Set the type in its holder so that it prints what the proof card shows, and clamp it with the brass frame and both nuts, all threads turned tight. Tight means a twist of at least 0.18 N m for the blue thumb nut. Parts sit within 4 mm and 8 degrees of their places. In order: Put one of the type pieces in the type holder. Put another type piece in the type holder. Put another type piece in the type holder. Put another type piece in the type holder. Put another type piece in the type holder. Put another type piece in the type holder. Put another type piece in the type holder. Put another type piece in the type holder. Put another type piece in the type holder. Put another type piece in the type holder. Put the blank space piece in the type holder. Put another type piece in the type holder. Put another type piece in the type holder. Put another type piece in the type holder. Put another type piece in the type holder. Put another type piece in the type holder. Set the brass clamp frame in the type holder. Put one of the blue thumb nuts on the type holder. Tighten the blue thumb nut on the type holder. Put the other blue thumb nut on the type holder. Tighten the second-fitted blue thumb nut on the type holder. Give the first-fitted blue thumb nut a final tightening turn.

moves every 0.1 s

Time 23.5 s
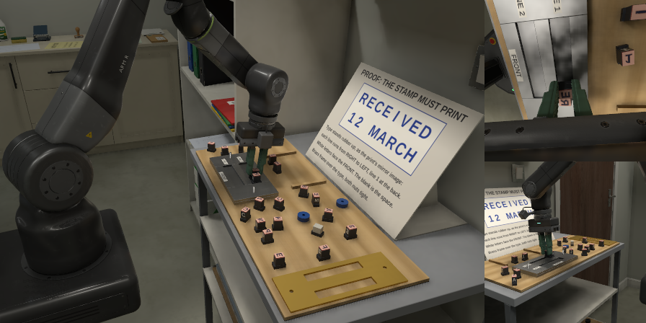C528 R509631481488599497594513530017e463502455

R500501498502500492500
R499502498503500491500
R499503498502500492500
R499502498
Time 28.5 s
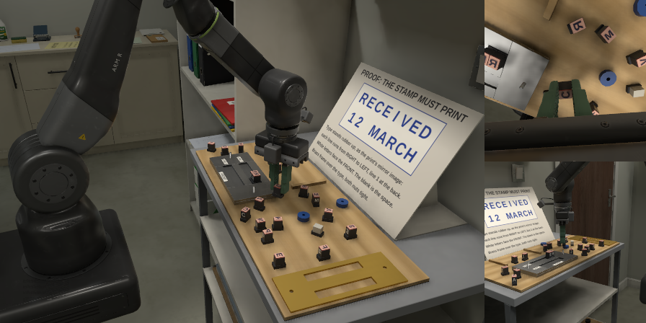C528 R522625455500600500581500441017e464496439

R482487535500469500500
R476494546500459500500
R474499550500455501500
R475501548500457501500
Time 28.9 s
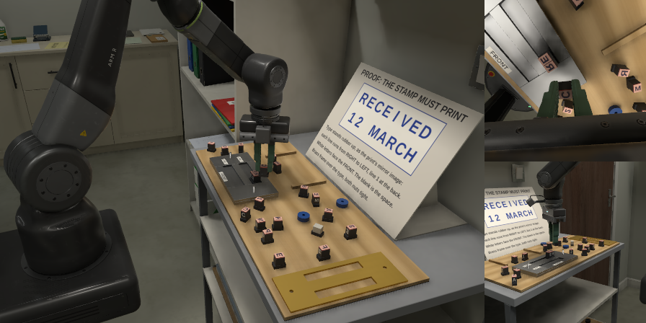C528 R513622473500600499600500492017e457495446

R480503538501465500500
R485503526501476500500
R492502514501486500500
R497501505
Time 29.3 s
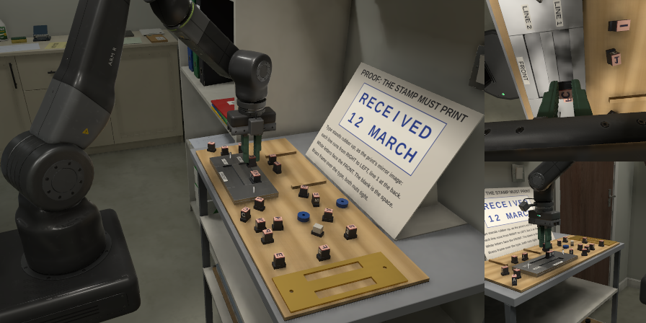C528 R507623485500600499595500530017e454496452

R499500500
R499499499
hold
R500503499499500502500
R500510499498500506500
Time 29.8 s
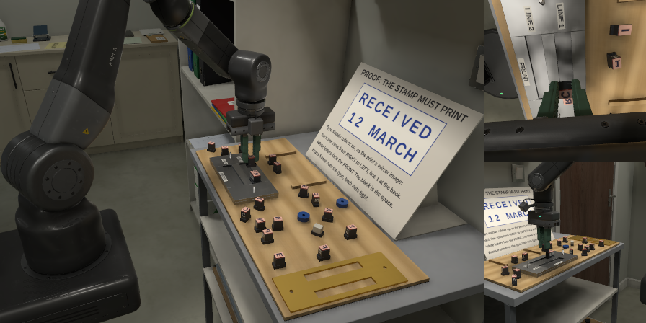C528 R506624485499600499595501531017e454497452

R501514498498500508500
R501512498498500508500
R500509498498500506500
R500506498
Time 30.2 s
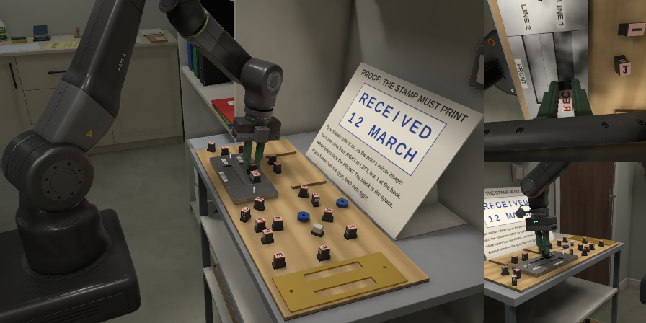C528 R507629485489599496594512531017e461501456

R500504498
R501501499
R501501499501500498500
R500501499502500495500
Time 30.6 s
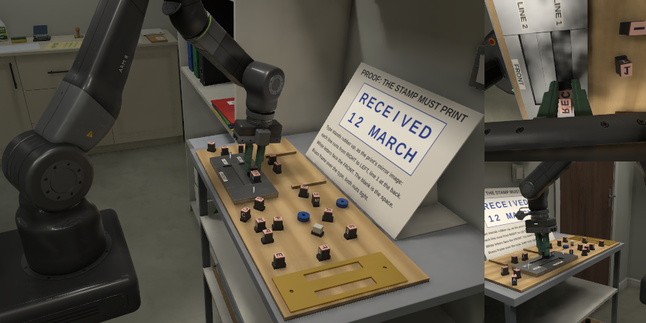C528 R507631485489599496594512531017e461502457

R499502498503500492500
R499503498503500491500
R499502497502500494500
hold
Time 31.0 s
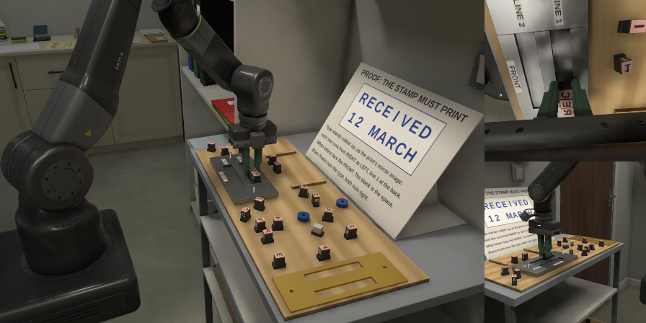C528 R507632484499600500595501531017e458500456

hold
hold
R499500499500500500513
hold
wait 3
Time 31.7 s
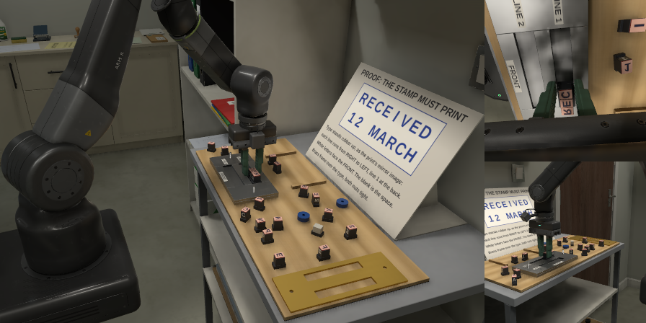C528 R507632484500600500595500531030e458500456

hold
R499495499
R499488499
R499483501500502499500
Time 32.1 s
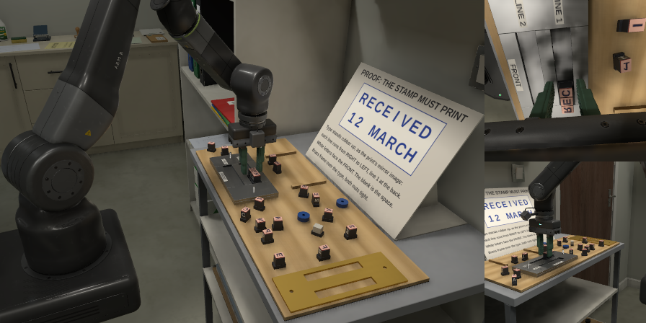C528 R507630484500600500595501531030e457499455

R499483503500504499500
R499488508500511500500
R498494516500521500500
R496499525500532500500
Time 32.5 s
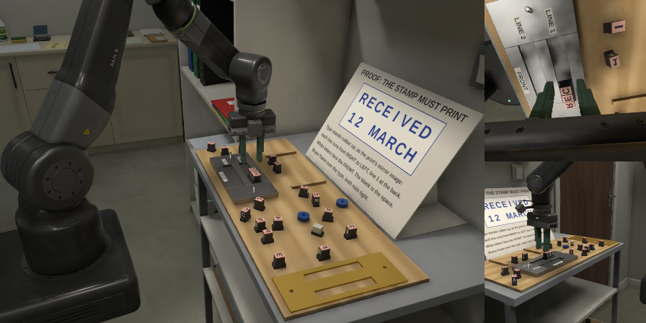C528 R507625488500600500599500514030e455498454

R494500534500543500500
R494499539501550500500
R494499540501552500500
R494500540500552500500
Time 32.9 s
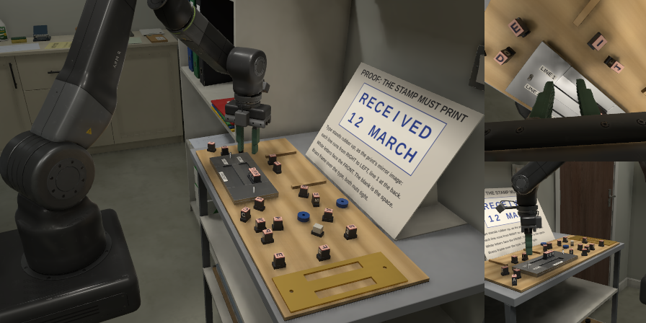C528 R505625504500600500586500448030e453501462

R493501540500552500500
R494501538501550500500
R494502535501545500500
R495503528501537500500
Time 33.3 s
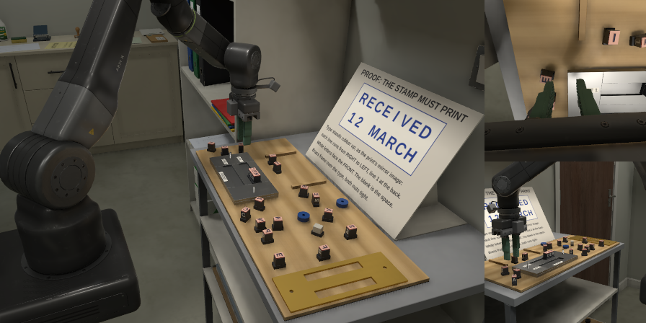C528 R502626520500600500530500405030e453507471

R497503519501526500500
R498501510500515500500
R499500503500506500500
hold
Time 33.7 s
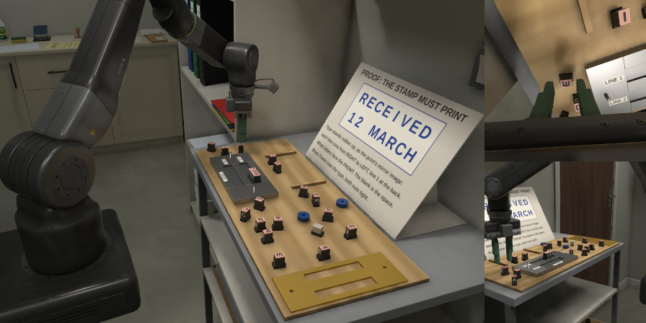C528 R501627526500600499505499400030e452509474

hold
hold
R500508499
R500516499501499500500
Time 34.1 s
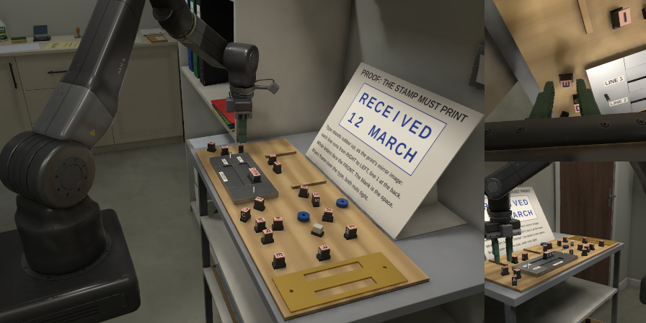C528 R502628526500600500505500400030e453510475

R500518498
R500512498
R499506498
hold
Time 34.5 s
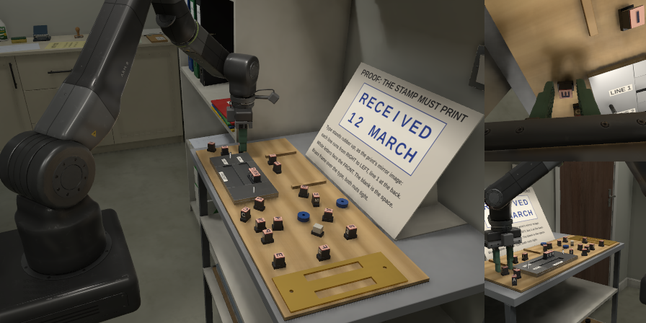C528 R502634526500600500506500400030e454513477

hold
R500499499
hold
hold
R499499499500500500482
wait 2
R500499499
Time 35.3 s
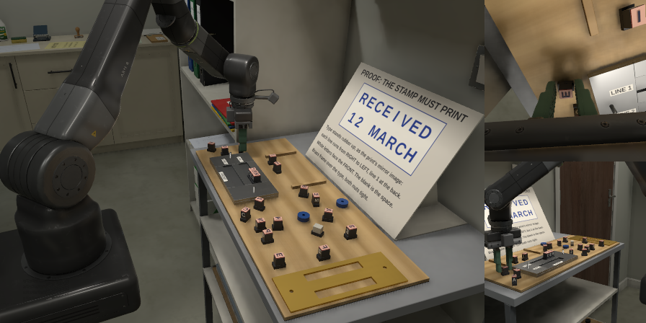C528 R502634526500600500506500400017e454513477

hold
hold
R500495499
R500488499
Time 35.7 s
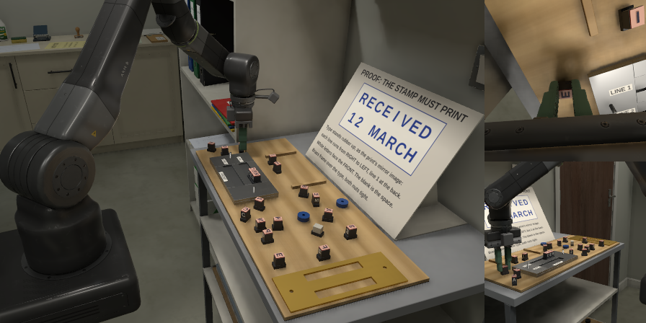C528 R502633526500600500506500400017e454512477

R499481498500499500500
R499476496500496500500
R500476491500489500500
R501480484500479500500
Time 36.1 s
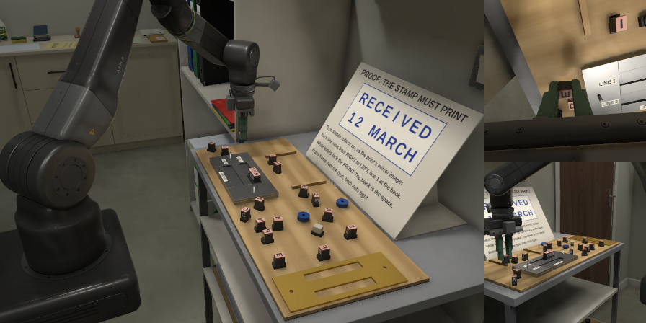C528 R502624524500600500517500401018e452508472

R502487475500468500500
R503494468500457500500
R504498463500451500500
R503499462499449500500
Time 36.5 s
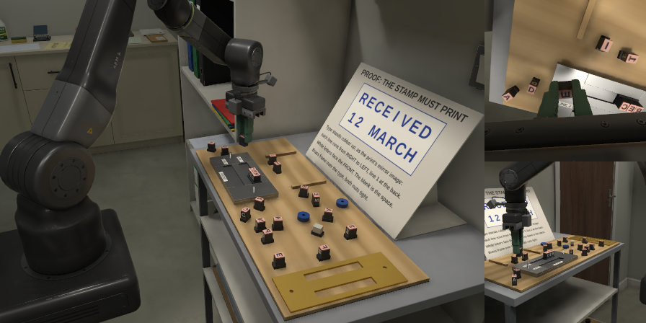C528 R503622511500600500572501431017e452502465

R503499462499448499500
R503499462500448499500
R503501464500451500500
R503502467499455500500
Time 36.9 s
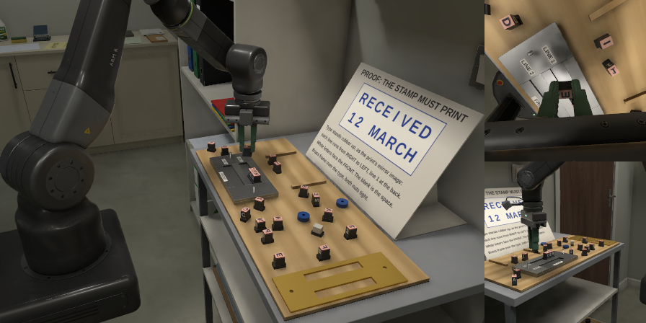C528 R505622496500600500600500497017e452498457

R502502473499463500500
R501501481500474500500
R500501489500485500500
hold
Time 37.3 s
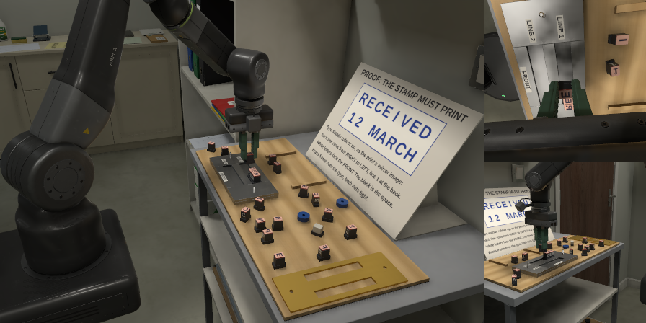C528 R505623489500600500595500531017e453497453

hold
hold
R500507498499500504500
R501514498498500507500
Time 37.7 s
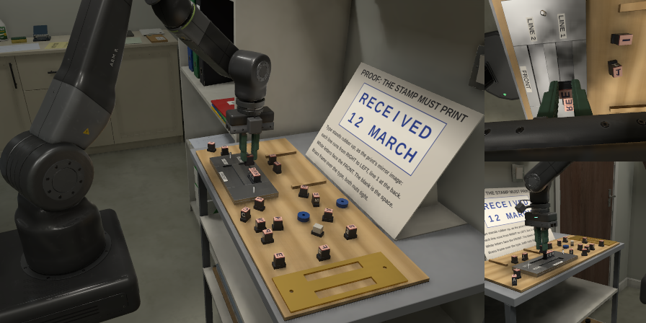C528 R505625488496600499595504531017e454498454

R502515498497500508500
R501511498498500507500
R500507498499500505500
R500504498
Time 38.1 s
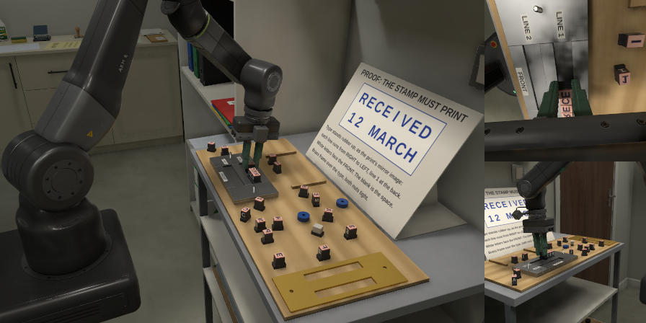C528 R506630488487599496594513531017e460502458

R500502498
R501501499500500499500
R501501499501500496500
R500501499502500492500
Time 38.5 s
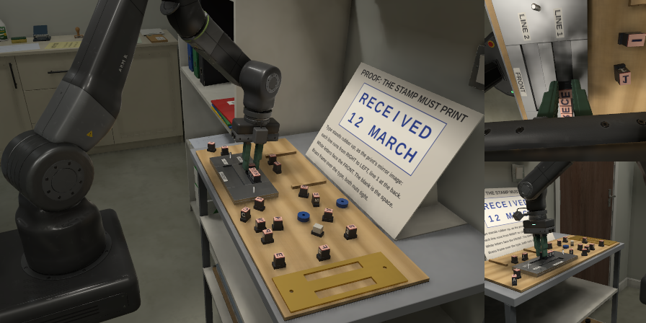C528 R506631488491600497595510531017e460502458

R499502498503500491500
R499503497503500492500
hold
hold
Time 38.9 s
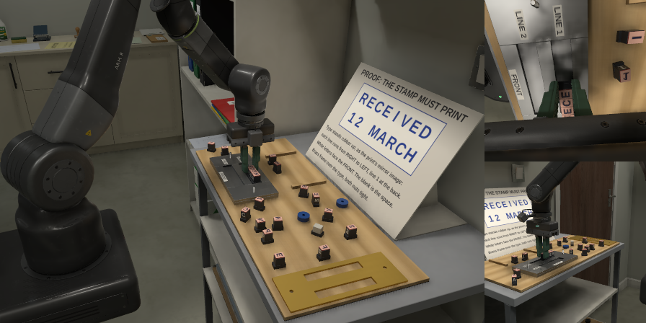C528 R506632487500600500595500531017e457500457

hold
R499500499500500500513
hold
hold
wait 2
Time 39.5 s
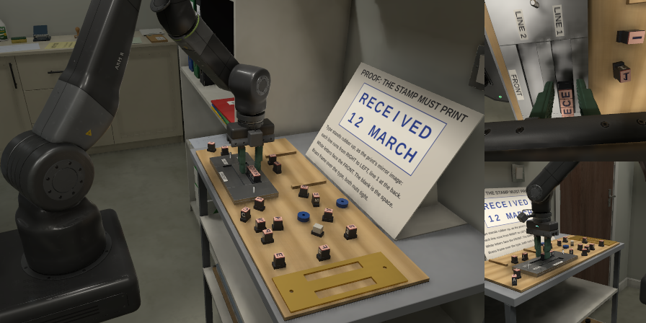C528 R506632487500600500595500531030e458501457

hold
R500495499
R500488499
R501483501
R502483503
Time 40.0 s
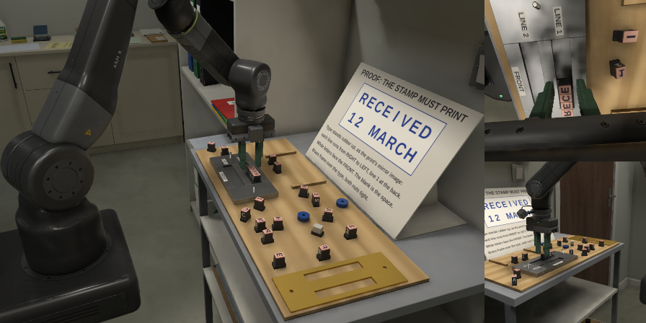C528 R507628487500600500595500531030e456499455

R508488510
R516495520
R524500529500501500500
R530502535
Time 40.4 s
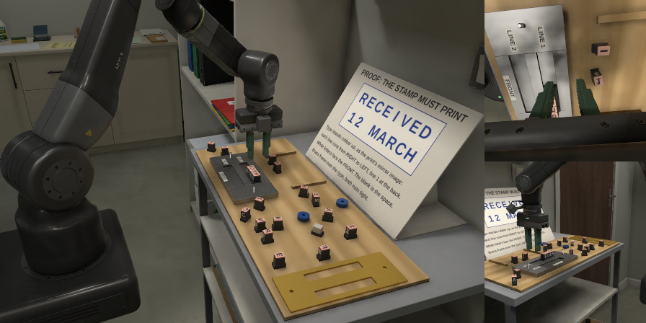C528 R513625495500600499595500530030e458502459

R528503533501501499500
R520504524
R510503513
R504501505
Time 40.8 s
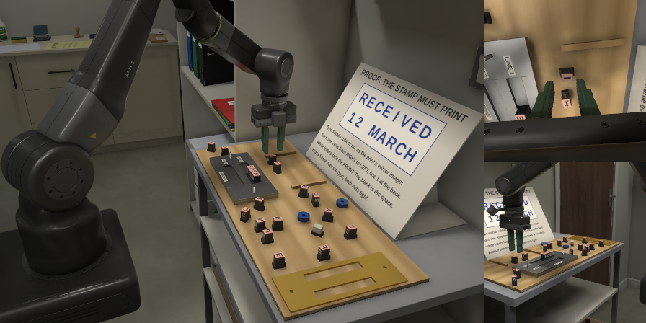C528 R522627506500600500596500529030e464509465

R500499500500500500500
hold
hold
R500509499500501500500
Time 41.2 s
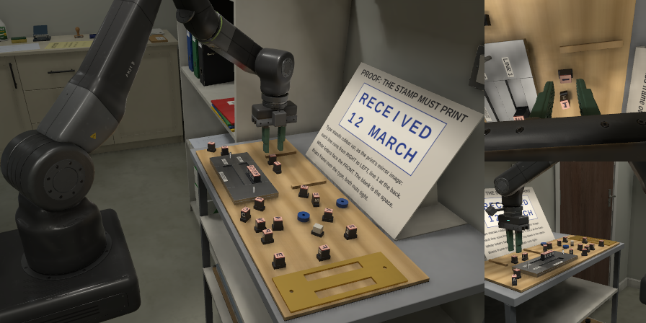C528 R522627507500600500596500529030e464509465

R500517498
R500518498
R500512499
R499507499
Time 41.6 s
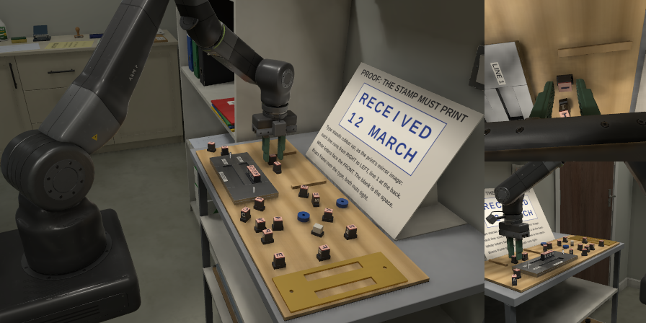C528 R523634506500600500596500528030e466512468

hold
hold
hold
R500499499501500500482
hold
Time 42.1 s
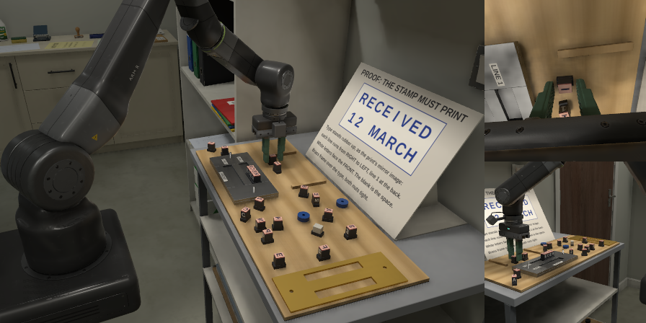C528 R523634507500600500596500528030e467512468

R500499498500500500500
hold
R499499499
hold
R499495499
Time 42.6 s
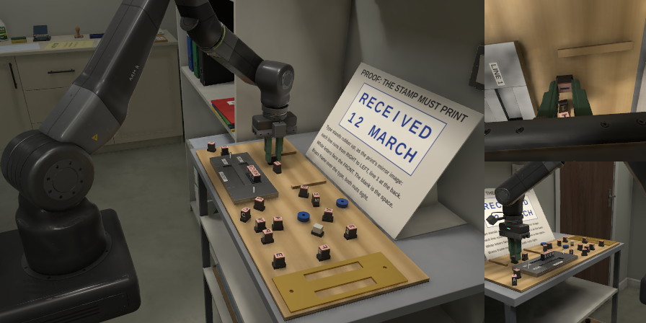C528 R523634506500600500596500528017e467512468

R500488499
R499481499500501500500
R499477499500504500500
R497477498500510500500
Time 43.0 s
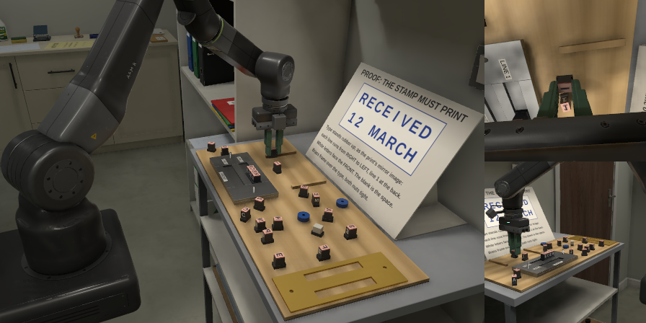C528 R522628506500600500597500526017e464509465

R496480496500519500500
R493486494500530500500
R491493492500540500500
R490498491500545500500
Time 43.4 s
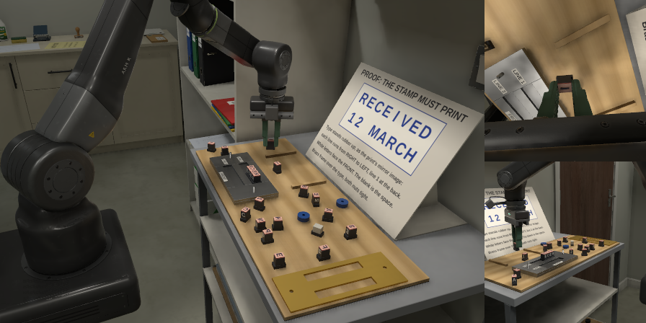C528 R520622504500600500599500485017e461505462

R490499492500547500500
R490500492501548500500
R490499491501548500500
R490499491500548501500
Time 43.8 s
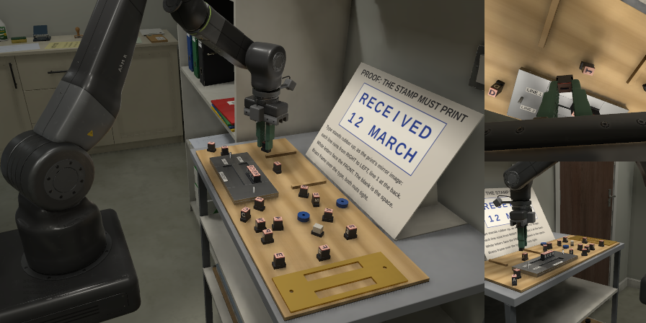C528 R516622501500600500566500425017e459503460

R489500491500548501500
R490500492500548500500
R490499491500548500500
R490499491500548500500
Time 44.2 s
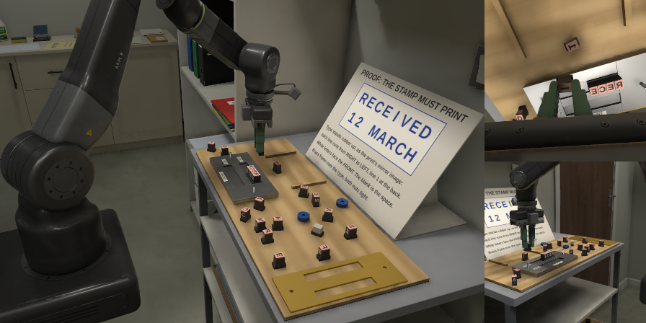C528 R512622498500600500501500400017e456500458

R489500491500548500500
R489500492500548500500
R490501491500548500500
R491501491500546500500
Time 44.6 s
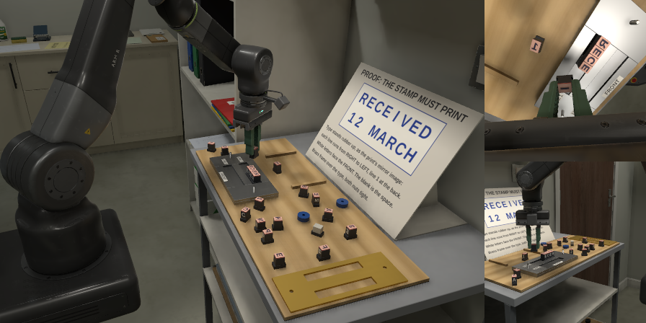C528 R508622495500600500436500423017e454498456

R491502492500542500500
R492501494500534500500
R494501496501524500500
R497500497501514500500
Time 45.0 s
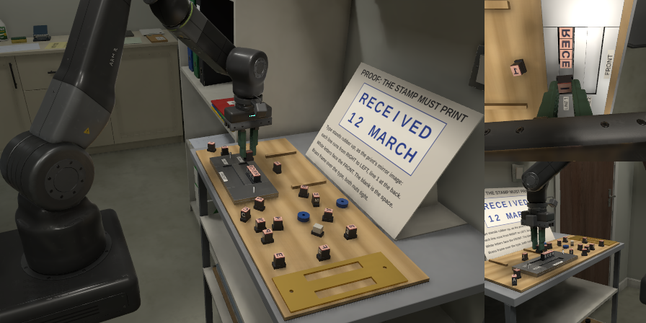C528 R505623492500600501407500464017e453497455

R498500498500506500500
hold
hold
hold
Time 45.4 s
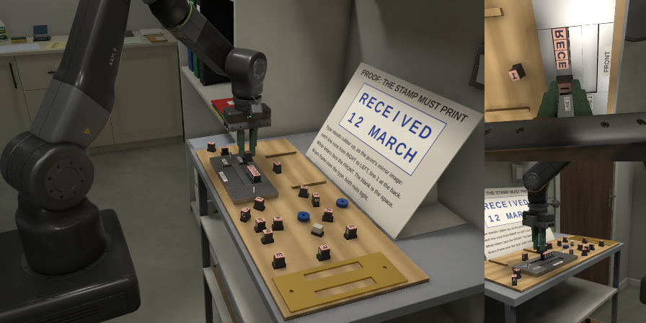C528 R504624492500600501405500469017e453497455

R500506499499500504500
R501513498498500507500
R502515498497500509500
R501511498498500508500
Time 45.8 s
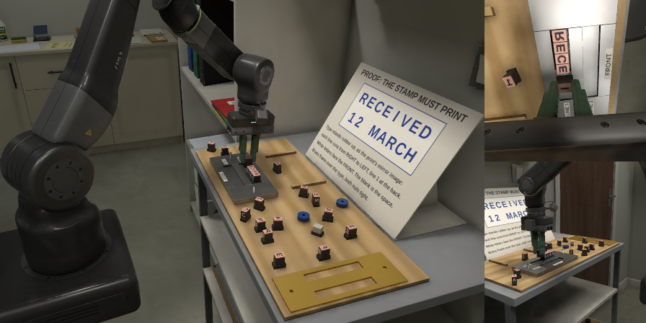C528 R505628492491600498405491469017e458501458

R500507498
R500504498499500501500
R501502498
R502501499500500499500
